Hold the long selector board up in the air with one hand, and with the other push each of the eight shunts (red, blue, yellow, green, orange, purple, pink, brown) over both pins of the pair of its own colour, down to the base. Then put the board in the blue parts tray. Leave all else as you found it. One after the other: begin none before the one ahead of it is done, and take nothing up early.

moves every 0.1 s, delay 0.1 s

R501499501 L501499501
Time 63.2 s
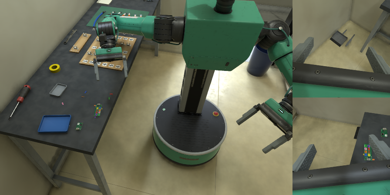C549 R463663418515559420402498481110e450672545 L583650340424553463464512593110e685685389

R501497501 L501497501
R501491501e499492499 L501492501e500493500
R501484501e500483500 L501484501e500485501
R501477501e499477500 L501477501e500479500
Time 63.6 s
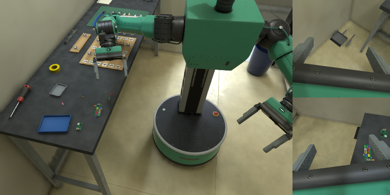C549 R463661417515559420402498481110e449671545 L583648340424553463464512593110e685684388

R501473501e497477497 L501473502e499476498
R501473501e497478497 L501474501e499477498
R501476501e498478498 L501476501e500478499
R501479501e499479499 L501479501e500480500
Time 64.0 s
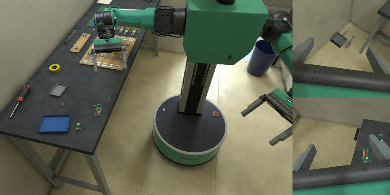C549 R463650418515559420402498481110e449661545 L583637340424553463464512593110e685674388

R501480501e500479500 L502480501e500480501
R501478501e499478499 L501478501e500479501
R501477501e499478499 L501477501e500479500
R501477501e499478499 L501478501e500479500
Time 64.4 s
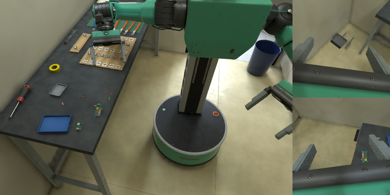C549 R463641418515559420402498481110e449652545 L583627340424553463464512593110e685665388

R502482501e501479501 L501482501e501482502
R502488501e502482503 L501488501e501487503
hold
L502499501
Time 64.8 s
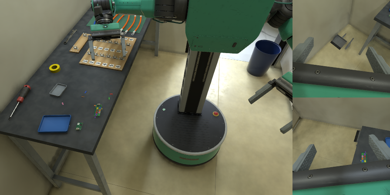C549 R464635418515559420402498480110e450643545 L583621340424553464464512593110e685657389

hold
hold
hold
R498502489500500500460e490507485
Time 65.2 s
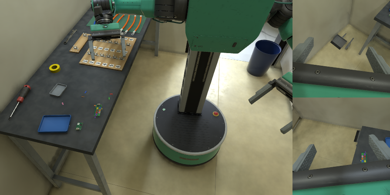C549 R463635417515559420402498481110e450643545 L583621340424553463464512593110e685657389

R494508477500500500460e483514471
R489522473504501501465e483517467
R484536477508503501500e488519470
R482544486510505501500e494514480
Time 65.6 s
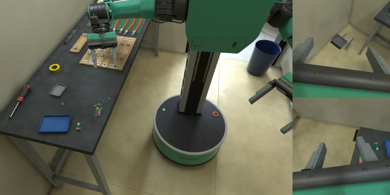C549 R460642408514562423402498482064e445648536 L583621339424553463464512593110e685657389

R481548495512506502500e497510488
R482550502514506502500e498507492
R483550505515506501500
R484550507515506501500 L501499501
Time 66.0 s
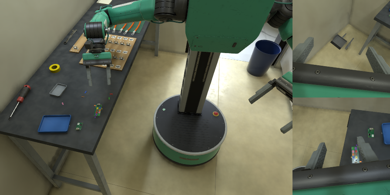C549 R451664406506575435401499489064e443654530 L583621340424553463464512593110e685657389

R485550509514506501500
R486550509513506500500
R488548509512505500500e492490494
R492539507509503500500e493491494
